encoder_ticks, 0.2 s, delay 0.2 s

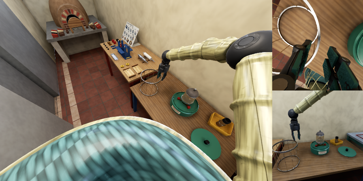R joints 110 -17 43 67 -44 -55 59, 763 295 984, 0 0 -100, 2 -100 0, 37. Torso joints 780. Base. Camera 106 49 1621, 46 40 -80, 66 -75 0
3299,1855,2535,2816,1552,1419,2724,37,780,0,0,2048

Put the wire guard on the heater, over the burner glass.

3283,1848,2523,2808,1551,1433,2723,33,780,0,0,2048
